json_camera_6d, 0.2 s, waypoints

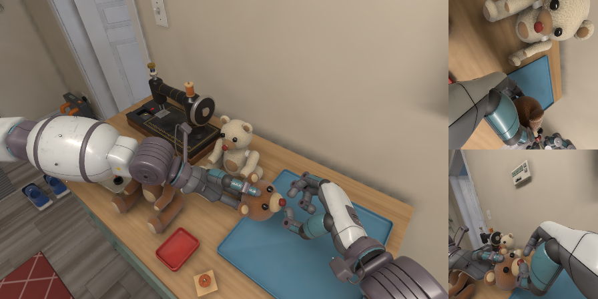R 137 116 571, -60 11 79, 34 -86 37, 7, tips 24 38 134, 26 78 136, 9 54 92. L 71 113 632, 94 24 -26, -12 -45 -88, 77, tips 19 -12 153, 31 -109 155, 5 -109 155. Base. Camera 678, -6 -73 -69
{"right": {"position": [0.137, 0.116, 0.571], "rotation": [-0.726, -0.490, -0.483, 0.338, -0.865, 0.371], "gripper": 0.007, "thumb": [0.024, 0.038, 0.134], "index": [0.026, 0.078, 0.136], "middle": [0.009, 0.054, 0.092]}, "left": {"position": [0.071, 0.113, 0.632], "rotation": [0.331, -0.859, 0.392, -0.124, -0.451, -0.884], "gripper": 0.077, "thumb": [0.019, -0.012, 0.153], "index": [0.031, -0.109, 0.155], "middle": [0.005, -0.109, 0.155]}, "base": [0.000, 0.000, 0.000]}

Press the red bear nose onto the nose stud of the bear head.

{"right": {"position": [0.137, 0.117, 0.572], "rotation": [-0.726, -0.490, -0.483, 0.338, -0.865, 0.371], "gripper": 0.001, "thumb": [0.024, 0.043, 0.134], "index": [0.026, 0.073, 0.136], "middle": [0.009, 0.054, 0.092]}, "left": {"position": [0.071, 0.113, 0.632], "rotation": [0.331, -0.858, 0.392, -0.124, -0.451, -0.884], "gripper": 0.062, "thumb": [0.025, -0.064, 0.140], "index": [0.029, -0.072, 0.150], "middle": [0.006, -0.090, 0.152]}, "base": [0.000, 0.000, 0.000]}
